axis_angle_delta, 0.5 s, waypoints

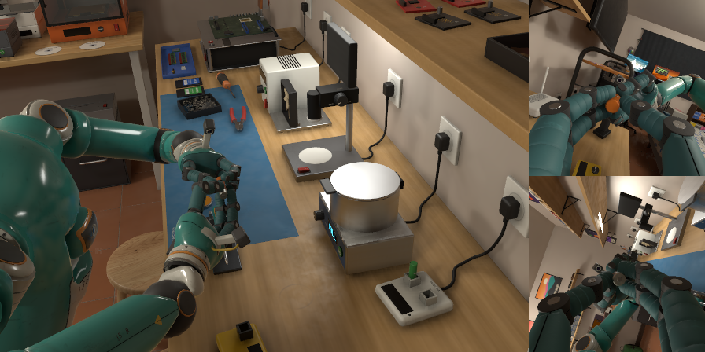R 420 -133 275, 41 91 8, 35 -8 -93, 4, tips 0 -12 145, 12 9 147, -12 10 147. L 419 -96 275, 17 -96 20, -95 -10 31, 5, tips 0 11 145, 12 -10 146, -12 -12 146. Camera 389 -846 747, 12 84 -53, 98 -19 -7

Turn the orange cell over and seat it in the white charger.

right position: 0.0 0.0 0.0; rotation: 0.80 -0.26 -0.55 0.1; gripper: 0.0; thumb: 0.0 0.8 -0.3; index: 0.0 -0.4 -0.2; middle: 0.0 -0.7 -0.2
left position: 0.0 0.0 0.0; gripper: 1.9; thumb: 0.0 0.8 0.0; index: 0.0 -1.0 0.0; middle: 0.0 -0.8 0.0
